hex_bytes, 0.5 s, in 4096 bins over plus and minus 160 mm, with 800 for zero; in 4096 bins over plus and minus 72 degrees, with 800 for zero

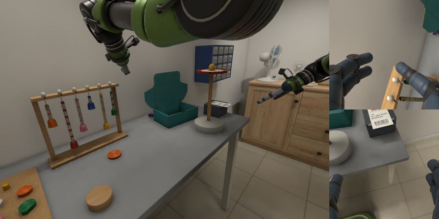R 500 228 729, -40 70 59, 83 0 56, 126, tips 0 -75 146, 12 74 147, -12 74 147. L -185 33 652, -26 34 90, 49 85 -18, 35, tips 0 27 145, 12 -26 147, -12 -26 146. Base. Camera 396, -1 35 94, 100 4 0

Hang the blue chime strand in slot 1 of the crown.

8008008008008008000008008008008008008008008008003A070090B8145453CEB8B800800800800800800800800800800800800
